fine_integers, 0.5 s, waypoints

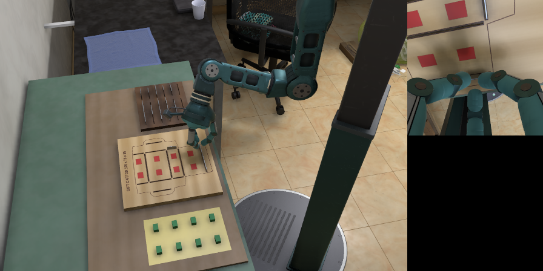R 300 182 66, 0 1 -100, -2 -100 -1, 12, tips 0 -15 152, 11 7 152, -12 7 151. Base. Camera -134 980 1016, 33 -62 -71, -89 -46 0
29988,18213,6554,-31332,311,26,1161,0,-1485,15209,1147,662,15178,-1231,711,15117,0,0,0

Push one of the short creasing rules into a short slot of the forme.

38944,9762,6830,-30986,5026,18,1606,0,-1612,15219,1305,786,15253,-1333,756,15111,2,0,3
